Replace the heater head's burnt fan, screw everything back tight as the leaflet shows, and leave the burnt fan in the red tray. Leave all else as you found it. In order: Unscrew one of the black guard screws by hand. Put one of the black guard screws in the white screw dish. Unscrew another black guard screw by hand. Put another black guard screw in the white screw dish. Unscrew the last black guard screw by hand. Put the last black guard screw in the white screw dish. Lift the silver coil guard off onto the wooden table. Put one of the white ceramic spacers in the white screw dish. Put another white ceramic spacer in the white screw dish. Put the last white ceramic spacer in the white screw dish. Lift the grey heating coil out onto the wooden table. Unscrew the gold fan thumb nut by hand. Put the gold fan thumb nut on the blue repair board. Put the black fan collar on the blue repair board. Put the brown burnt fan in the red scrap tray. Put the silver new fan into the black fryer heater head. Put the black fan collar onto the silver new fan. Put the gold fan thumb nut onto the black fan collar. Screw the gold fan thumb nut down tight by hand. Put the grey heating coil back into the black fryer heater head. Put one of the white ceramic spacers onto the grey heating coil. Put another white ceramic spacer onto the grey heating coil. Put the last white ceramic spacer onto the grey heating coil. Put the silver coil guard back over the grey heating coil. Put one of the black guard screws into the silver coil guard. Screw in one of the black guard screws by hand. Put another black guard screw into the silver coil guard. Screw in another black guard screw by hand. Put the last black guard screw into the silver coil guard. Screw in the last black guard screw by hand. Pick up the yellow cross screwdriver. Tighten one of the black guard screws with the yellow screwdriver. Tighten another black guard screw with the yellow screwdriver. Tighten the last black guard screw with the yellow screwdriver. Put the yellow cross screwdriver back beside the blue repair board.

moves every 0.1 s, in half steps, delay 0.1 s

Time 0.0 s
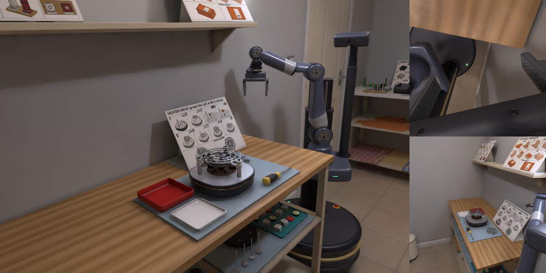C518 R569576666501600500404501529110e649546663

hold
R500496500
R500490500e500490500
R500480500e502478499
R502468499e503466500
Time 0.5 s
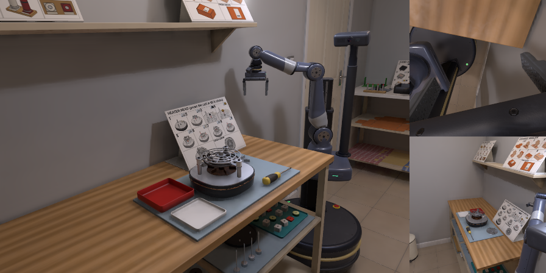C518 R569575666501600500404501529110e648545663

R502460499e500460500
R500454500e497460500
R500448500e496460501
R500450500e498458501
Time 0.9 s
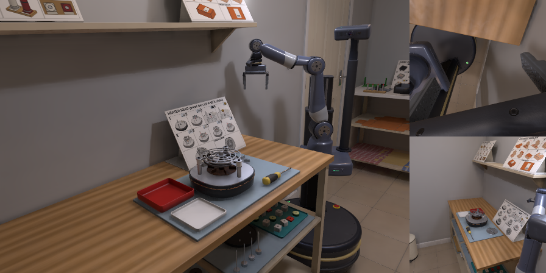C518 R569565666501600500404501529110e648537663

R500454500e500456500
R500456500e500456500
R502458499e500458500
R502458499e502458499
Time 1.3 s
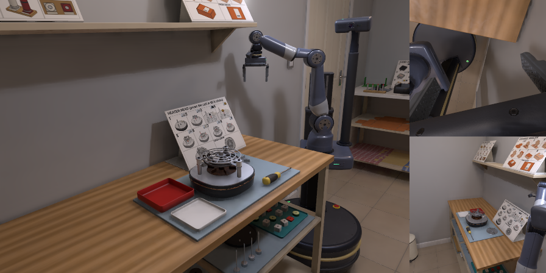C518 R569555666501600500404501529110e648528663

R500456500e500458500
R500456500e500458500
R500456500e500456500
R502458499e500458500
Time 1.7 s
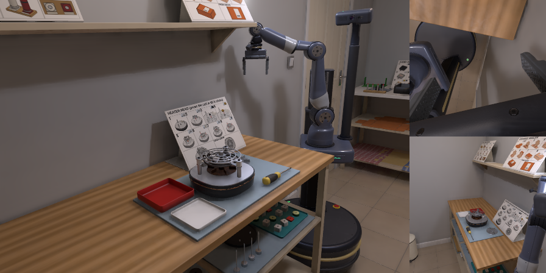C518 R569545666501600500404501529110e648518663

R502458499e500458500
R500458500e500460500
R500458500e500458500
R500458500e500458500
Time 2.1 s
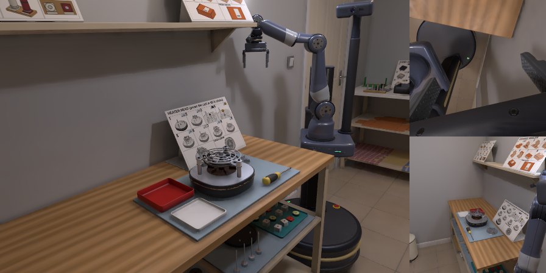C518 R569536666501600500404501529110e648509663

R502458499e500458500
R502456499e500458500
R500456500e500458500
R500462500e500458500
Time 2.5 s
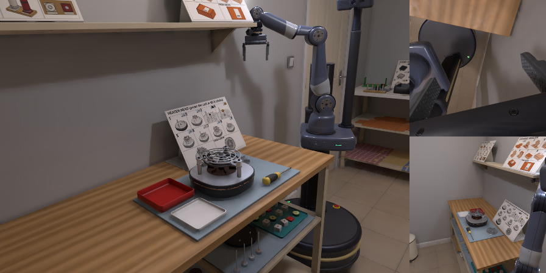C518 R570526666501600500404501529110e648499663

R500470500e504458499
R502480499e504470499
hold
hold
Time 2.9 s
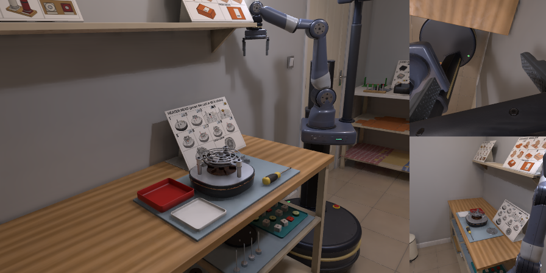C518 R570521666501600500404501529110e649491663

R500498500
B500502497
B499506492
B499511486
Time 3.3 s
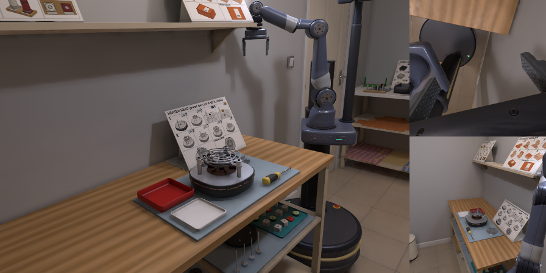C518 R570521666501600500405501530110e649491663

B498516479
B498521472
B497526466
B497530460
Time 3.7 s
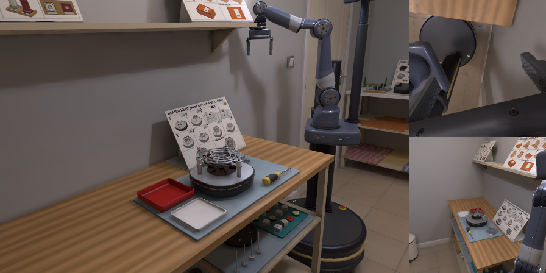C518 R577521672501600500407501537110e655491663

B497534455
B497539449
B496542444
B496546439
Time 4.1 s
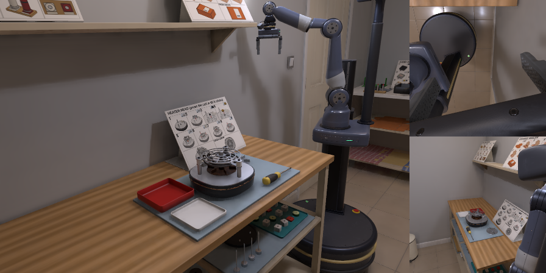C518 R593521681501600500413501550110e667491661

B496550434
B497553430
B497555427
B496558424
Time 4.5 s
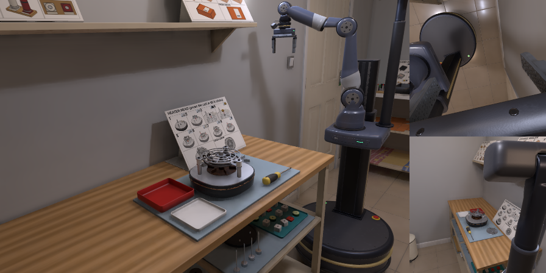C518 R617521691500600499425501566110e685491656

B496560421
B496561419
B497562418
B497563416
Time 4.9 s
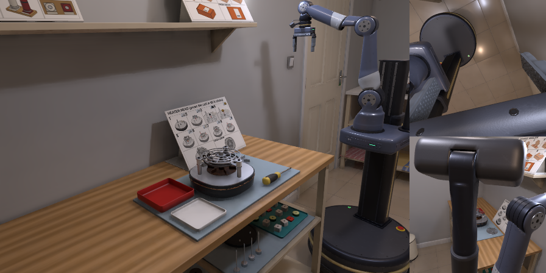C518 R647521696500600499443501582110e705491645

B497563416
B496564416
B496562418
B496561418
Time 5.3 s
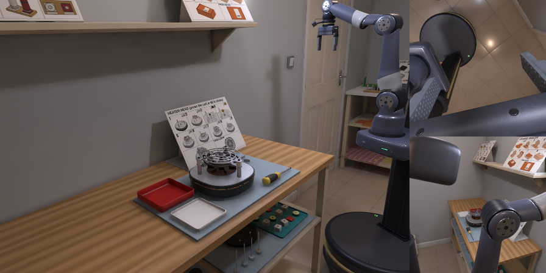C518 R680521692500600499466501594110e722491629

B497560421
B497560422
B496557425
B496554428
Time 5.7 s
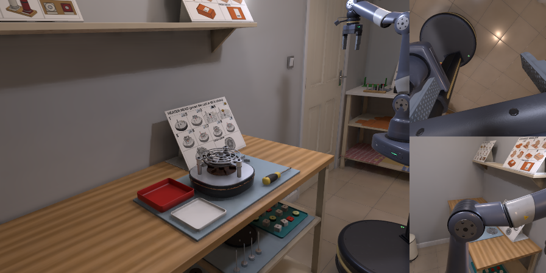C518 R708521681500600499490501599110e735491609

B497552431
B497549435
B496545440
B496542445
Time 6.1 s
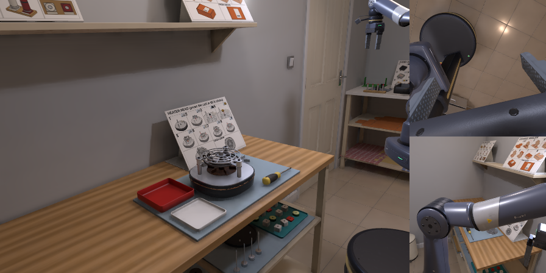C518 R730521667500600499511501599110e741491591

B497537451
B497533456
B497529461
B498525467
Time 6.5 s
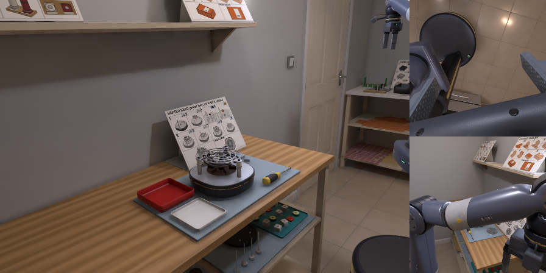C518 R743521654500600499525501597110e744491576

B498520474
B498515480
B499510487
B499505493
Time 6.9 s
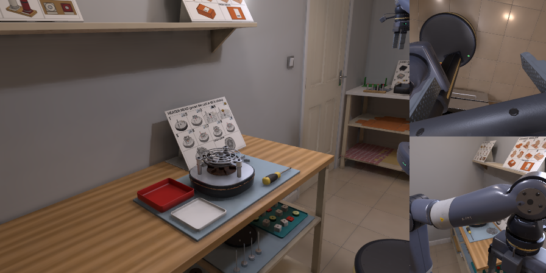C518 R750521647500600500532501595110e744491568

B500502498
B502505498
B503512496
B505518494
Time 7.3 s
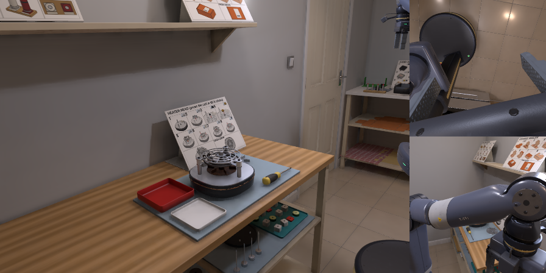C518 R750521646500600499534501594110e743491567

B506524493
B508529491
B509534488
B510540486
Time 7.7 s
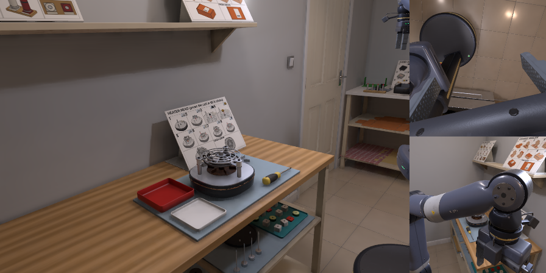C518 R746521636500600499536501593110e738491558

B512545485
B513548484
B514552482
B515556481
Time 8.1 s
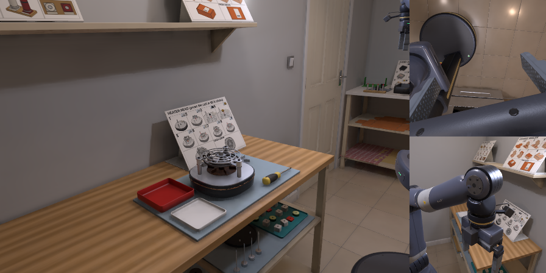C518 R738521619500600499540501592110e727491543

B517560480
B518563479
B518565478
B518567477
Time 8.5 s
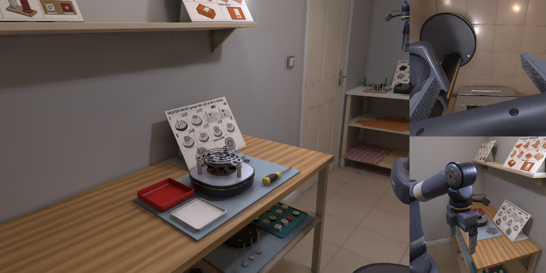C518 R726521597500600499546501589110e711491523

B519569476
B519569476
B519570477
B519570477
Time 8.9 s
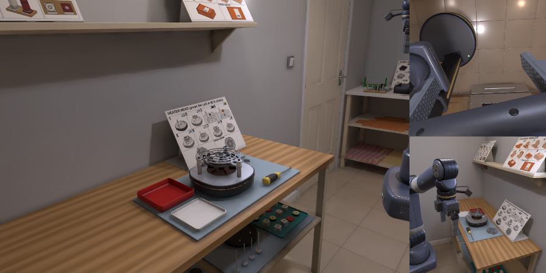C518 R711521574500600499552501585110e691491501

B519569477
B519569476
B519567477
B518565478
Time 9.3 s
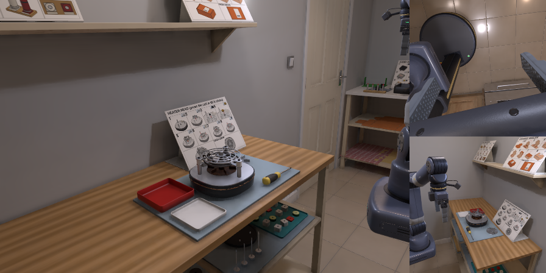C518 R695521551500600500558501581110e669491480

B517563479
B516560480
B516556481
B515552482
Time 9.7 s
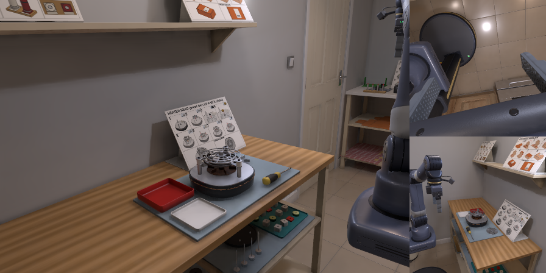C518 R679521532500600500563501577110e648491462

B513547484
B511543485
B510538487
B509534488
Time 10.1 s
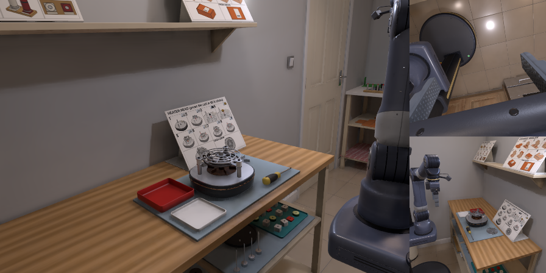C518 R666521519500600500567501574110e631491449

B508528490
B506523492
B504517495
B503512497
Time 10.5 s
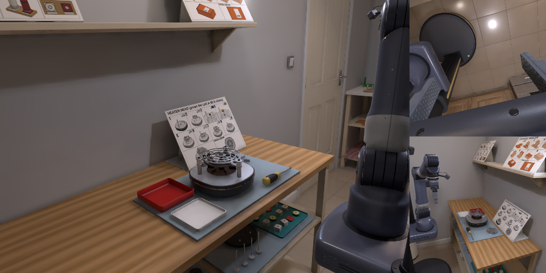C518 R658521511500600500569501572110e621491442

B502506498
hold
hold
hold
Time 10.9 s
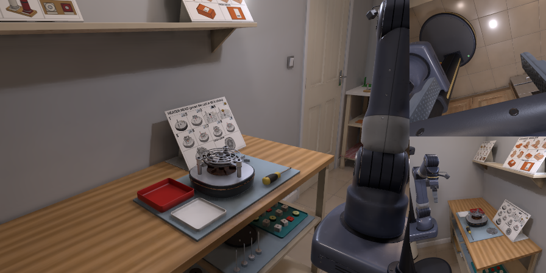C518 R657521510500600500570501572110e618491441

hold
R488504501500506500460
R475510506500516500460
R458518511500526500460
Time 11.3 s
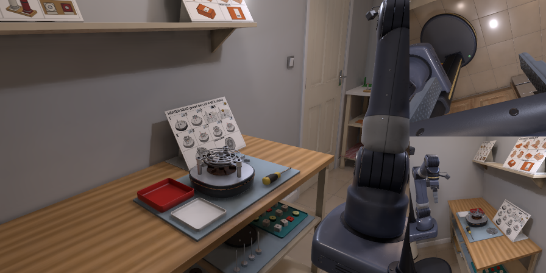C518 R655522510500600499572501569102e618491440

R442526516500536500460
R423534520501548502460
R410540523501558502460
R404544525501562502460
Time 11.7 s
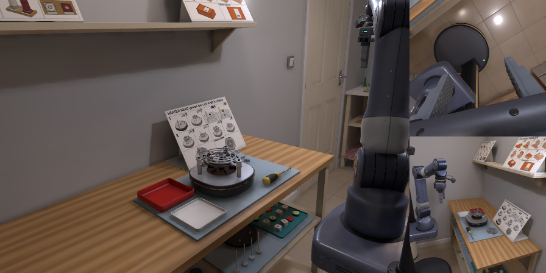C518 R641528514500600500590501544066e615490437

R402544526501562502460
R404542525501562502465
R402544526501564502500
R402544526501562502500
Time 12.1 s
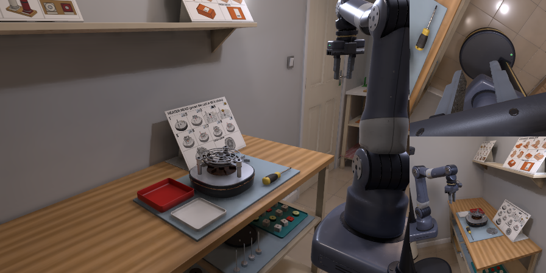C518 R620538519500600500600500497030e612490435

R402544526501562502500
R402544526500562503500
R405544526500562503500
R403544527501564502500
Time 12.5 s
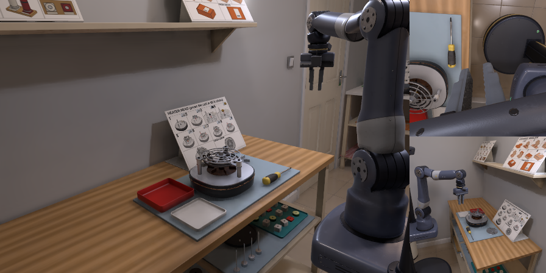C518 R598548524500600500588499452017e610490440

R400544527501564502500
R400544527501562502500
R402544526501562502500
R402544526502564503500
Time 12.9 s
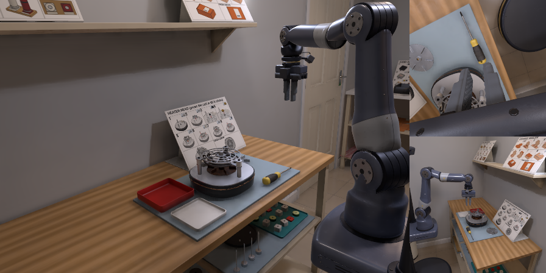C518 R577557530501600500556499417017e604492449

R403544527501564504500
R403544527500564503500
R402546526501562502500
R404544525501562502500
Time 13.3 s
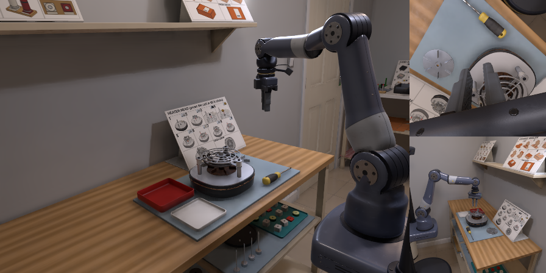C518 R555567535500600500510500401017e595497460

R405542526500562503500
R405544526500562503500
R408542524501560502500
R420536520501552502500
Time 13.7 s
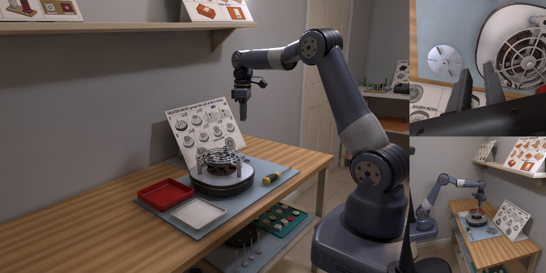C518 R534577541500600500464500407017e583505470

R436528515501542502500
R456520511501532502500
R472512509501520502500
R488504504
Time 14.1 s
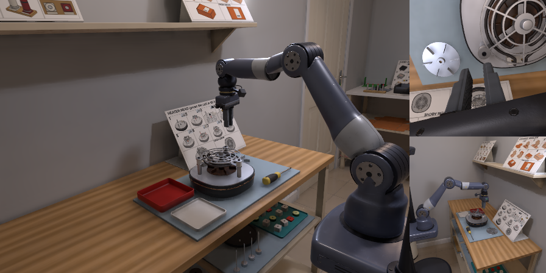C518 R520583544500600500439500421017e573514477

R498500501500502500500
hold
hold
hold
hold
